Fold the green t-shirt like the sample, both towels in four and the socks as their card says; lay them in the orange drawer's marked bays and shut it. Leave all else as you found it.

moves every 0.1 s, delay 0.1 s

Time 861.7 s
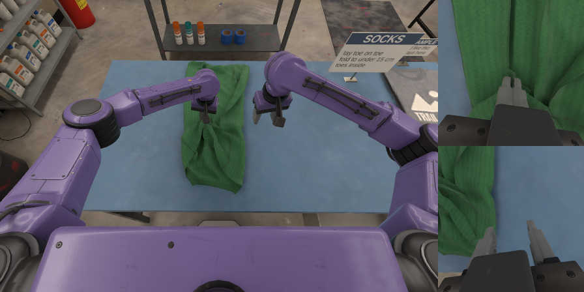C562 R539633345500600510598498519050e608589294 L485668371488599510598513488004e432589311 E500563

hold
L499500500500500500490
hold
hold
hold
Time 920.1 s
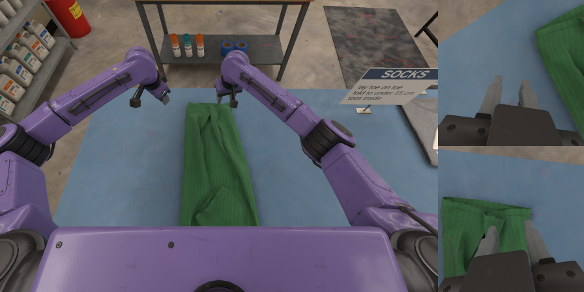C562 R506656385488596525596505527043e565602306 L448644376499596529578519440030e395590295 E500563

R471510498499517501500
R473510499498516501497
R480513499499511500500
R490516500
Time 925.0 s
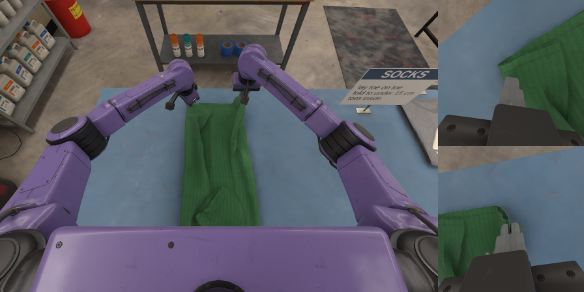C562 R527650384499597525600500501004e577602305 L472664385499597524572518433000e420597306 E500563

R519503499 L510517501
R516504499 L502512500
R514505499 L500510500500500499500
R519511499500502498500 L499507500
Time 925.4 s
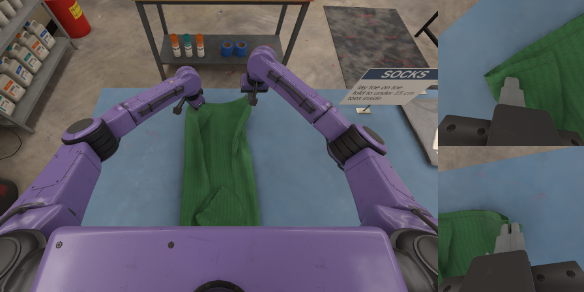C562 R533651384500597525600500501004e583602303 L475670386499597525572518433000e426600307 E500563

R524517499500505496500e507506495
R528523499500507494500e506508494
R527524498500507494500
R524524498501506494500
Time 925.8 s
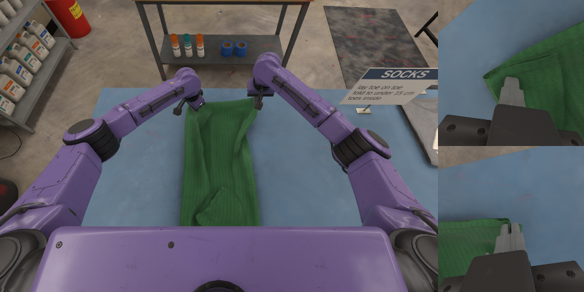C562 R541657384506597525600495496004e586604301 L475671386499597524572517433000e426600307 E500563

R520522499501505495500
R518521499501505496500
R515520499500504497500
R511514499 L500501500
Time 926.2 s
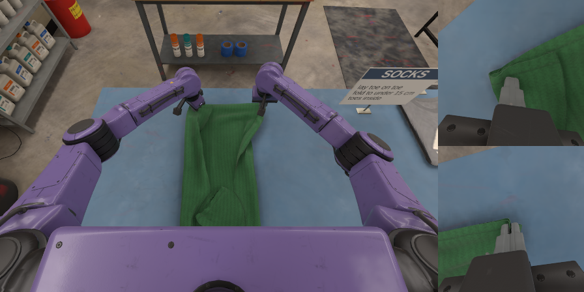C562 R549665383513596525599490489004e587605300 L475671386500597524572517433000e426600307 E500563

R506507500500501498500
R502501500
hold
hold
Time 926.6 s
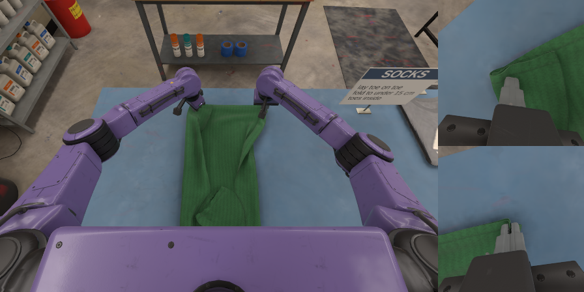C562 R551667383514596525599488488004e588606299 L475671386500597524572517433000e426600307 E500563

hold
R495492502500499501500e497501500
R490483504500497502500
R485476505500496503500
R483475506500496503500
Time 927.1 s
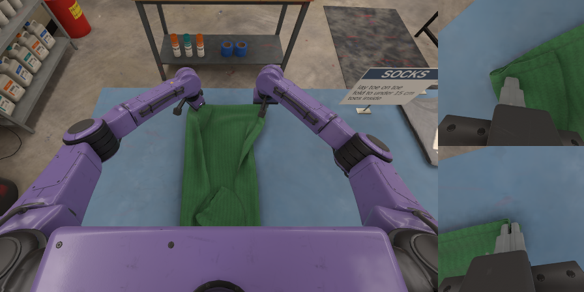C562 R549665383513596525599489489004e587606299 L475671386500597524572517433000e426600307 E500563

R478479506499495504500
R473482507499494505500e486495508
R469485506499494506500e484497507
R468487506500494506500e484498506
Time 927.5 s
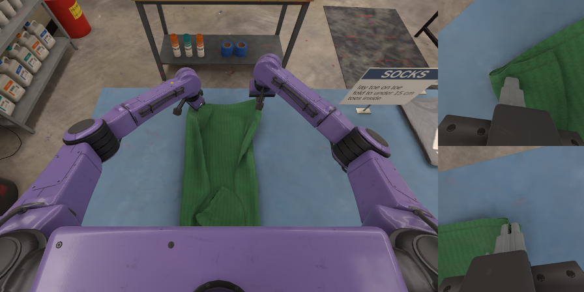C562 R542658386507597525600494495004e584603302 L475672386499597524572517433000e426600307 E500563

R468498505500496507500e484499505
R469510505500497508500e482503503
R469519504500499509500e481506502
R470521504500500508500e480507500
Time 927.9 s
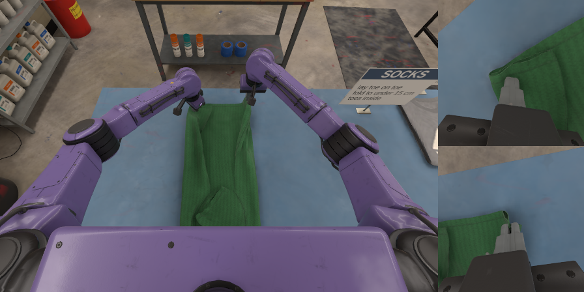C562 R531656388498597525600502501004e578603304 L475671386499597524572517433000e426600307 E500563

R474522502501500506500
R480524500501500504500
R483525499
R486524498500500502500
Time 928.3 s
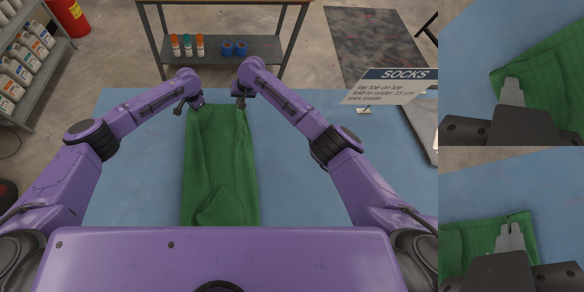C562 R522664388490596525600510501004e572605304 L475672386500597524572517433000e427600307 E500563

R490516499
R495508499
hold
hold
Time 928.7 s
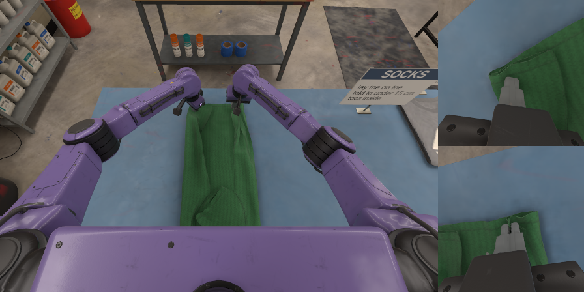C562 R518670388489596525599511501004e568606304 L475671386499597524572517433000e427600307 E500563

hold
R498501500500500499510
R496502500500500498519
R494502500500500497500
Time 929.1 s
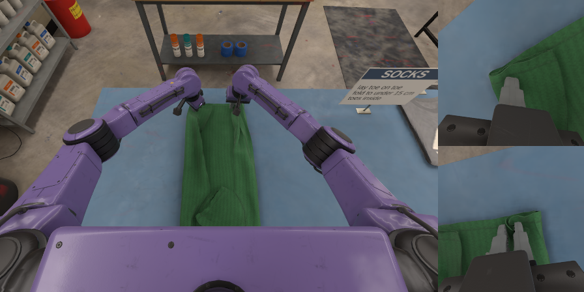C562 R517670388489596525599511501023e568606304 L475672386499597524572517433000e426600307 E500563

R494501500500500497500
R492500500500500497500
R491499500
R490499500500500498500
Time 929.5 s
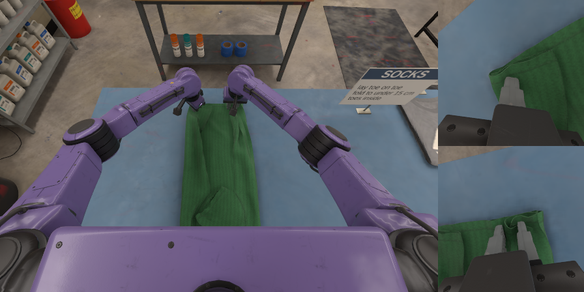C562 R515671388493597525600507501023e565605305 L475671386499597524572517433000e426600307 E500563

R491497500500499497500 L500499500500500500510
R494490500500497497500e493498501 L499489500500501501507
R497481499500495497500 L498479500500503501508
R500474499501494497500 L498470500500504501500
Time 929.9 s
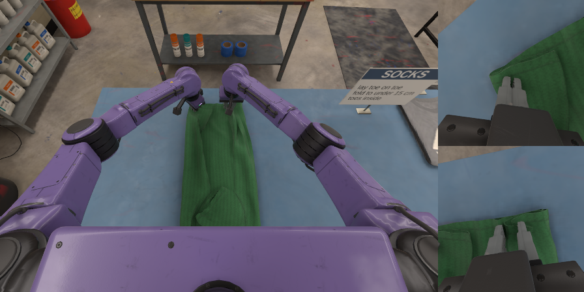C562 R512668388495597525600504503023e561604305 L475670385499597524571518432006e426600306 E500563

R502472498501493496504 L498468500500505501503e490490502
R503476498500488496500 L499472499499506501500e493493501
R504480497499483496500 L500478498498508501504
R505483497498480496500 L500483498498510502500
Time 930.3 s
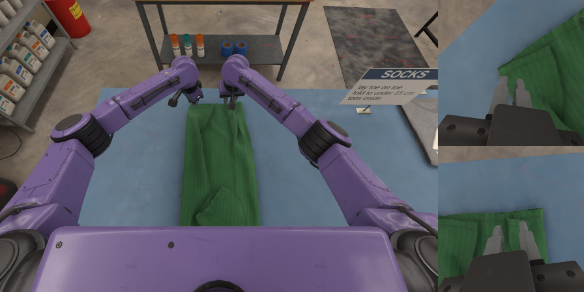C562 R513659387497597525599500514027e564602306 L474659386500597524567518428017e423596307 E500563

R505484497498479496505 L501484498498511502504
R505484497498478496500e506496502 L501484497498511502500
R505484497498478496500e505497501 L501483497497511502503
R505484496498478496500e505497501 L500484496497511502500
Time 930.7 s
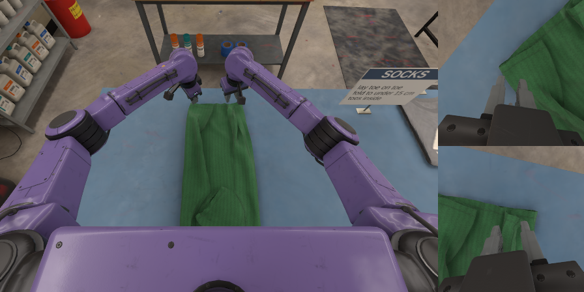C562 R515654386495597522592496539032e567600307 L475654385500598522556518419024e421594308 E500563

R505483496499479495504e505495502 L500484497498511502504
R506484496499479495500 L501484497498510502500
R506484496499479495503 L501484497498510502503
R506484496498478496500 L501484497497510502500
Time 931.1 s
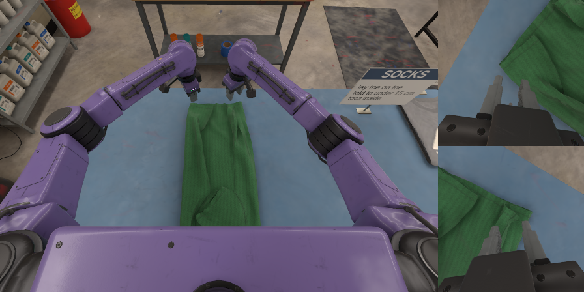C562 R516648385496598519578491562039e569599307 L475648383501598519545517412031e421591308 E500563

R505484497498478496500 L501484497497511502504
R505484497498478496500e502494502 L500484497498511502500
R505483497498479496504e501495501 L501484497498511501504
R506483496498479496500e502495501 L500484497498510501500
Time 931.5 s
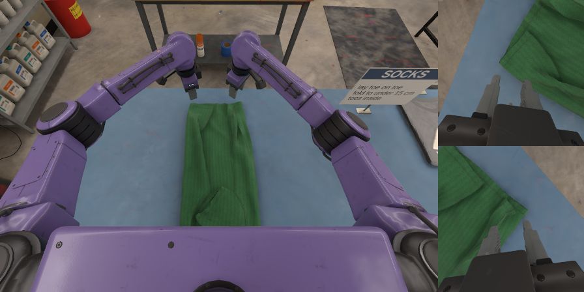C562 R518642384496599516558490581043e571596308 L475642382501599516532515407039e421589309 E500563

R506484496499479495503e503494502 L500483497498510502503
R506484496499478495500e503494502 L501484497497511502500
R506484497499478495500 L501484497497511502504
R505483497498478496500 L501483497497511502500e503496501
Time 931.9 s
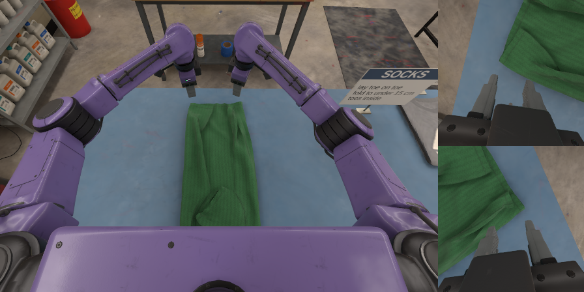C562 R520637382497599513535488593046e572594309 L475637381501599513519513403046e421586310 E500563

R505484497498479496505 L500483497498510502504
R505484496498479496500 L500484497498511502500
R506485497499480496500 L501485497498510502500
R504489498499486497500e500497501 L501489498
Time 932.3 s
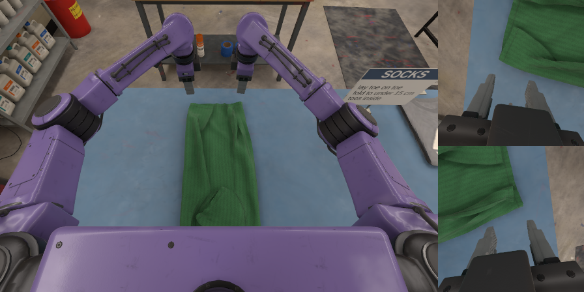C562 R522631381499599511508489599051e573591310 L475631380500599511506511401050e421584311 E500563

hold
L500499500500501500500
R500500500
R500500500500500500500
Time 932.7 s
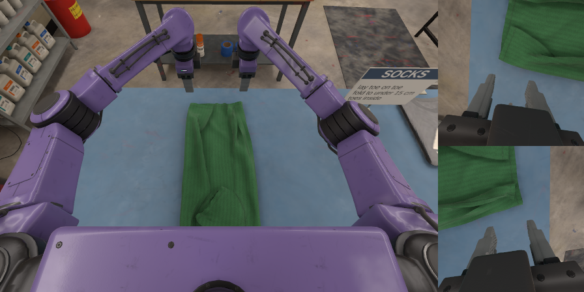C562 R523629381500599510499490599051e573590310 L475629380499600510502510401050e422583311 E500563

hold
R501504500e500504500 L500504499e501504500
R501511500e500511500 L500511500e501511500
R500520500e500519500 L500520500e501519500
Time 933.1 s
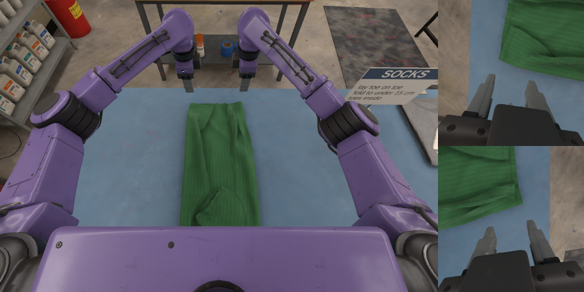C562 R523629381500599510499490599051e573590310 L475629380500600510502510400050e422583311 E500563

R499528500e500525500 L500527500e500525500
R500531500e501527500 L500530500e500527500
R500530500e501528500 L500530500e500527500
R500528500e500528500 L500528500e500527500
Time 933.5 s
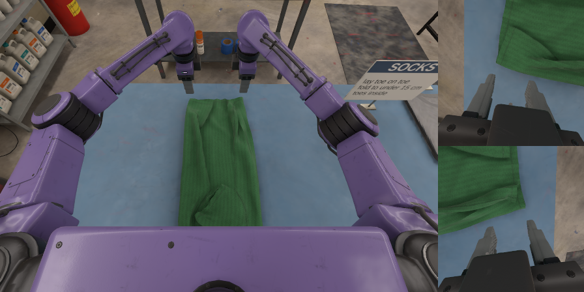C562 R523631381500599510499490599051e573590310 L476630380500600510502510400050e422582311 E500563

R500527499e500528500 L500527500e500527500
R500526499e500527500 L500526500e500527500
R500525500e500526500 L500525500e501526500
R500524500e500525500 L500524500e501525500
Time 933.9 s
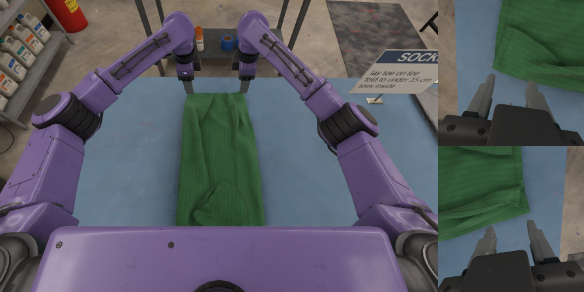C562 R523631381500599510499490599051e573590310 L475631380500600510502510400050e422582311 E500563

R500522500e500523500 L500522500e500524500
R500517500e500521501 L500517500e500521501
hold
hold
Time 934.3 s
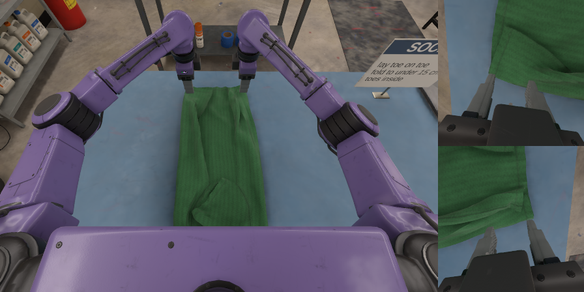C562 R523629381500599510499490599051e573590310 L476629380500600510502510401050e422582311 E500563

L500500499
hold
hold
hold
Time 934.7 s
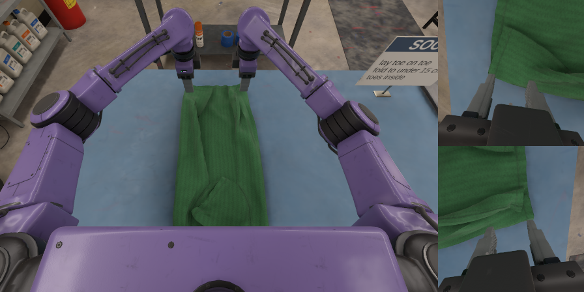C562 R523629381500599510499490599051e573590310 L475629380500600510502510401050e422583311 E500563

B501500500
B509500500
B521500500
B526500500
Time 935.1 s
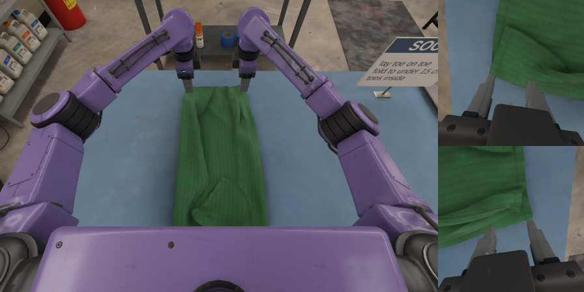C562 R523628382500599511499489599051e573590310 L476628381500599510502510401050e422583311 E500563

B520500500
hold
hold
hold
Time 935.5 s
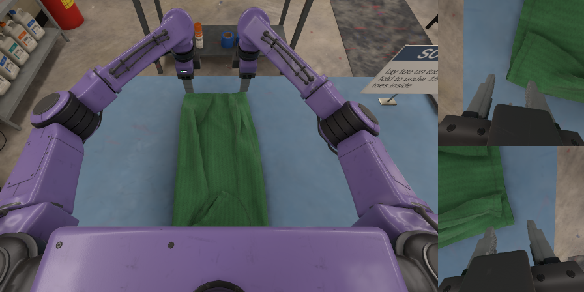C563 R523630380500600509499491600051e573590307 L475630379500600509502509400050e422583308 E500563

hold
hold
hold
hold
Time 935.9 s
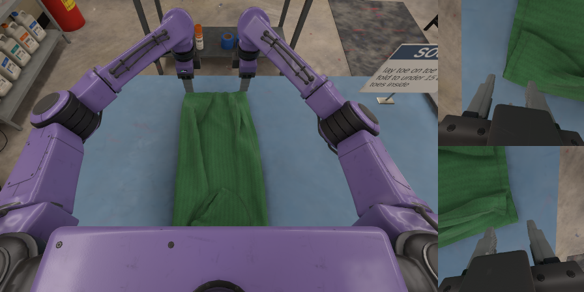C563 R523629381500599510499490599051e573590310 L476629380500600510502510401050e422583311 E500563

hold
hold
hold
hold
